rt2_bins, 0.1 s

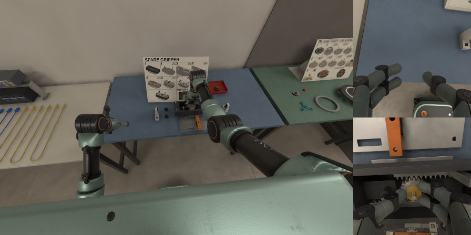R 636 -163 864, 1 0 -100, -1 100 0, 16, tips 0 -16 146, 12 16 146, -12 16 147. L 482 260 947, 48 0 -88, 0 -100 0, 31, tips 0 24 145, 12 -24 146, -12 -24 146. Base. Camera 124 -6 1530, 54 -5 -84, -10 -100 0

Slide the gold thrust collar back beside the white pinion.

0 128 128 128 128 128 128 211 128 127 128 128 129 128 128 129 128 128 128 128 128 128 128 191 128 128 128 128 128 128 128 128 128 128 128 128
